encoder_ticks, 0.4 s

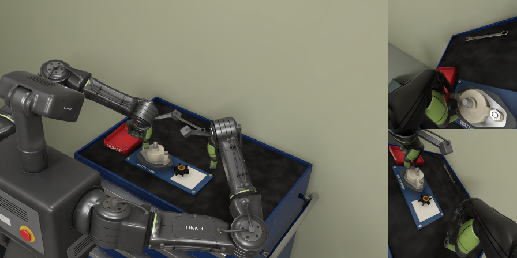R joints 78 60 -57 110 82 -78 16, 486 -234 1097, -1 0 -100, 85 52 -1, 9, tips 17 30 106, 18 64 108, 6 43 74, -10 40 66, -21 39 60. L joints 103 11 -104 92 72 -100 125, 511 44 1019, 0 0 -100, -70 -72 0, 8, tips 18 -30 106, 18 -63 108, 6 -43 73, -10 -41 65, -22 -40 59. Torso joints 446. Base. Camera -595 -804 2111, 69 41 -59, 55 -84 6
2938,2733,1397,3301,2979,1157,2234,9,17,30,106,18,64,108,6,43,74,-10,40,66,-21,39,60,3222,2174,864,3099,2872,915,3468,8,18,-30,106,18,-63,108,6,-43,73,-10,-41,65,-22,-40,59,446,0,0,2048

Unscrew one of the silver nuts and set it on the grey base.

2938,2733,1397,3299,2980,1157,2232,9,17,30,106,17,64,108,6,44,74,-10,40,66,-21,39,60,3234,2364,854,3260,2768,1277,2951,7,18,-30,106,17,-63,108,6,-43,74,-10,-41,65,-21,-39,60,445,0,0,2048
